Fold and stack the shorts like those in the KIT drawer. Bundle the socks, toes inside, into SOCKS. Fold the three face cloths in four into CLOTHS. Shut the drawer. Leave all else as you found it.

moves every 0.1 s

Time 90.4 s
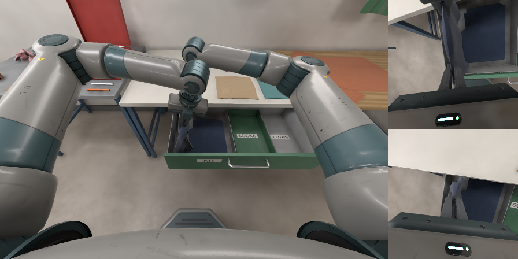C552 R486612379479596517598521501008e579552335 L487612338479596517598521501008e417539334 E500551

R498523500500500509500 L498522500500500509500e522503504
R499524501500500510500 L498524500500500510500e526496504
R498524501500500510500 L498523500500500510500e525498504
R497522501501500511500 L497522500500500510500e525503504
R497521501501500511500 L497521500500500510500e525507504
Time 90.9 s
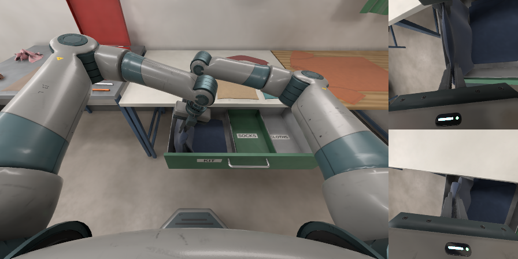C552 R486622379467593517594533501008e585563333 L486622338467593517594534501008e426540335 E500551

R497520501501500511500 L497520500500500511500e529502503
R498518501500500510500 L498519500500500511500e531499502
R499517500500500510500 L499517499500500510500e531498501
R500516500500500508500 L501515500500500507500
R503514501 L504514500500500505500
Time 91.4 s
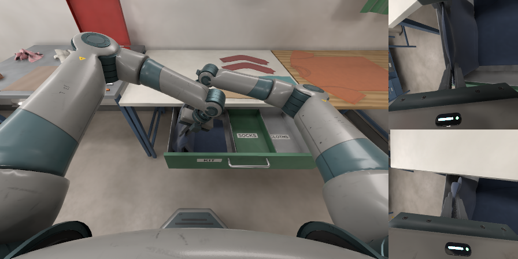C552 R485629380455588517589546501008e591572330 L485629339454587517588547501008e438539336 E500551

R507513501500500503500 L507514500
R511512501501500502500 L511513500500500502500
R516512501501500502500 L516512500
R520511501500501502500 L520512500500500501500
R523510501500501502500 L523511500500500501500
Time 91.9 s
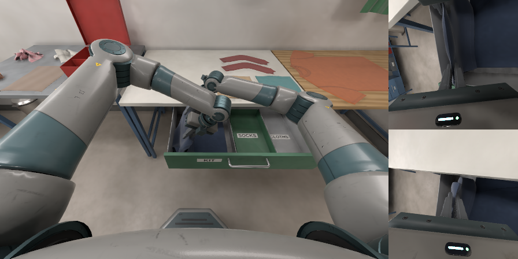C552 R490634380452586517587549501008e596576327 L490634339451586516587549501008e445544337 E500551

R524510501500500502500e519506490 L524510500500500502500
R525511501 L525510500
R526510501500500502500 L526511500
R525511501 L525511501501500501500
R525511501 L525511501501500501500
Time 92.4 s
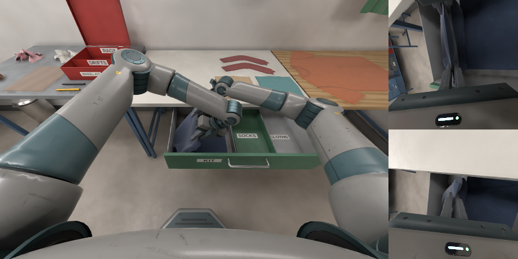C552 R500640381450585517586551501008e605579323 L500640340449585516586551501008e456549336 E500551

R524511502500500501500 L524512501
R523512502 L523512502500500501500
R523513503500500501500 L523513502
R524513503 L524513502
R525513503501500501500 L524513503
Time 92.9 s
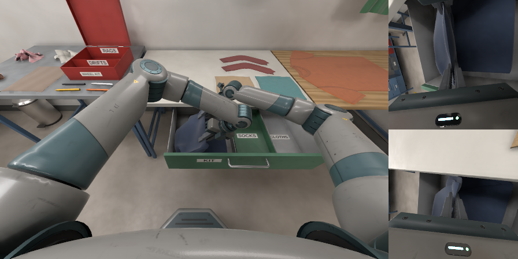C552 R509645382449584517586552501008e611582318 L510645341448584516585553501008e467555333 E500551

R524512503 L524513503e526512492
R524513503e512504491 L524513503e527512491
R523512503500500501500 L523513503501501500500e528513490
R522511503 L522511503e524518490
R520511503 L520511502e522520490
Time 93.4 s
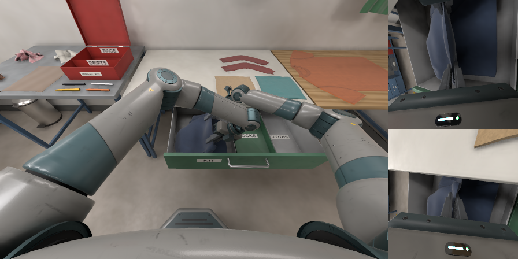C552 R519651384448584517585553501008e616584314 L519651343447583516585553501008e477560330 E500551

R518510503 L518510502500500500500
R517509502 L517510502
R516509502 L516509502
R515508502 L515509502
R514508502 L514508502
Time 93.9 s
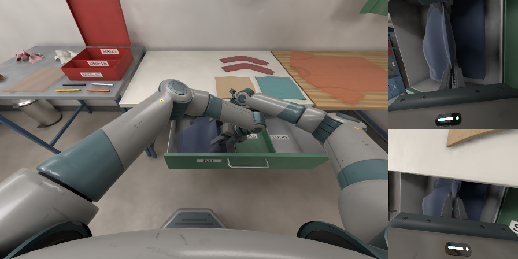C552 R526656385448584517585553501008e619586312 L526656344447583516585553501008e484566326 E500551

R513507502 L513508502
R512507502 L512507502
R512507502 L512507501e512517491
R511506502 L511506501e509524491
R510505502 L509505501e505529491
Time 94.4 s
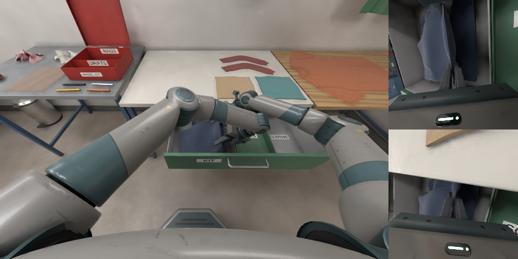C552 R531659386448583517585553501008e620587310 L532659345447583516585553501008e489571323 E500551

R506503501 L505503500e503522493
R503501500 L502502500
hold
hold
hold
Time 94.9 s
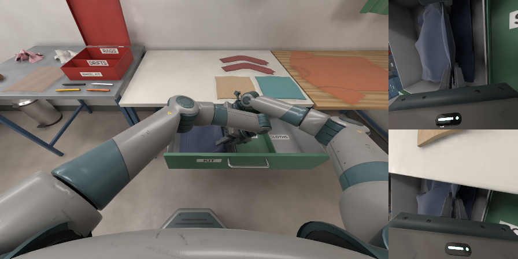C552 R533660386448584517585553501008e621588310 L533660346447583516585553501008e489576321 E500551

hold
hold
hold
L499499500
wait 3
R500499499500500500510 L499499499500500500504
R499499499500500500504
